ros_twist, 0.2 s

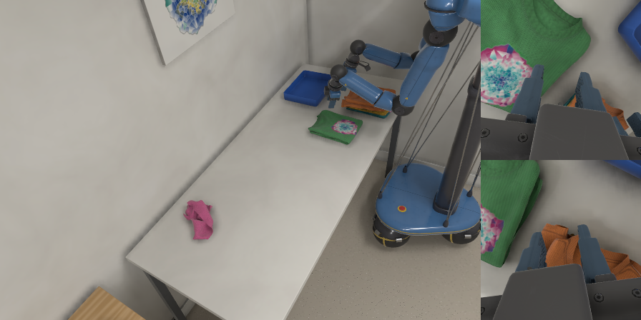R 517 11 947, 25 19 -95, 55 -83 -2, 40. L 519 169 947, 25 -21 -95, 47 -83 31, 40. Base. Camera -90 1655 2086, 49 -55 -68, -83 -53 -16

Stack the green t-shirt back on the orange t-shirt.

right_twist: {linear: {x: 0.056, y: 0.098, z: -0.087}, angular: {x: 0.15, y: 0.18, z: -0.63}}
right_gripper: {position: 0.040}
left_twist: {linear: {x: 0.056, y: 0.106, z: -0.088}, angular: {x: 0.14, y: -0.07, z: -0.63}}
left_gripper: {position: 0.040}
cmd_vel: {linear: {x: 0.000, y: 0.000}, angular: {z: 0.00}}
